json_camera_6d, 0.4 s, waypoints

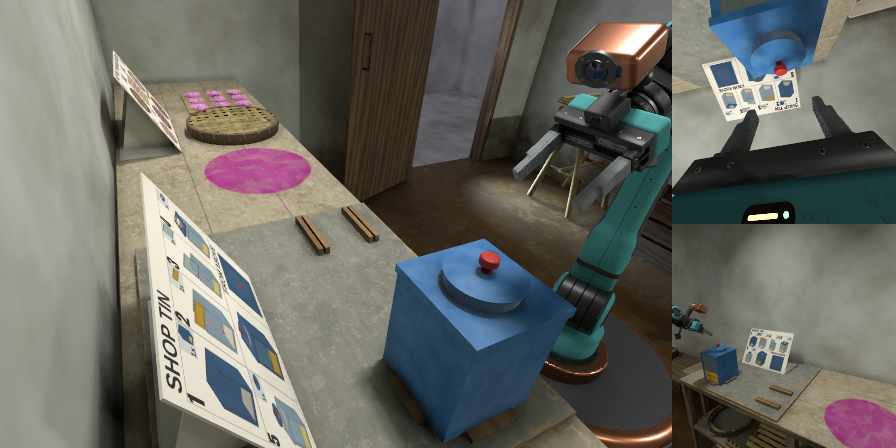R 265 -49 486, -73 68 0, 46 50 -73, 75. Camera 565, 5 -84 -55
{"arm": {"position": [0.265, -0.049, 0.486], "rotation": [0.501, 0.531, 0.683, 0.464, 0.502, -0.730], "gripper": 0.075}}

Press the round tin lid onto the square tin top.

{"arm": {"position": [0.274, -0.060, 0.484], "rotation": [0.502, 0.530, 0.683, 0.464, 0.502, -0.730], "gripper": 0.075}}
